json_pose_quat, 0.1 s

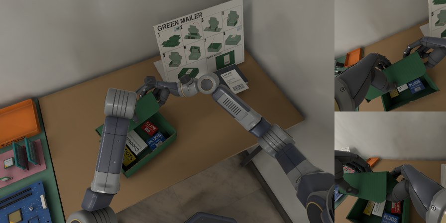R 654 -61 167, -7 84 -53, 100 8 0, 42, tips 16 17 125, 24 76 126, 6 73 125, -9 40 66, -22 39 59. L 631 15 206, -17 -16 -97, -98 -10 18, 51, tips 14 -14 125, 21 -79 125, 4 -80 125, -12 -79 121, -28 -78 109. Base. Camera 268 109 883, 39 -26 -88, -56 -83 -1
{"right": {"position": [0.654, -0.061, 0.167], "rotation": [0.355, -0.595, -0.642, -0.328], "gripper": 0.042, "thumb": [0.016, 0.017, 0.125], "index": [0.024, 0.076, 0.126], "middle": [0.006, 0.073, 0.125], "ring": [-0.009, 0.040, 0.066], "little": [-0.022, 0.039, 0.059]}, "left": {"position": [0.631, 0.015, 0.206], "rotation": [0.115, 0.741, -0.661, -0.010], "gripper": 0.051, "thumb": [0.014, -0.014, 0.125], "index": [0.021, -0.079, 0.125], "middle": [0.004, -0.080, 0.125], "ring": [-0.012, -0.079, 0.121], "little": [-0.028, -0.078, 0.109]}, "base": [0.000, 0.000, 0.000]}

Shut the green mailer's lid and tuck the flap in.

{"right": {"position": [0.652, -0.070, 0.167], "rotation": [0.355, -0.595, -0.641, -0.329], "gripper": 0.048, "thumb": [0.017, 0.013, 0.124], "index": [0.024, 0.077, 0.126], "middle": [0.006, 0.076, 0.125], "little": [-0.021, 0.039, 0.059]}, "left": {"position": [0.628, 0.015, 0.204], "rotation": [0.106, 0.741, -0.663, -0.006], "gripper": 0.035, "thumb": [0.015, -0.020, 0.124], "index": [0.021, -0.075, 0.125], "middle": [0.004, -0.076, 0.125], "ring": [-0.012, -0.078, 0.121], "little": [-0.028, -0.076, 0.109]}}
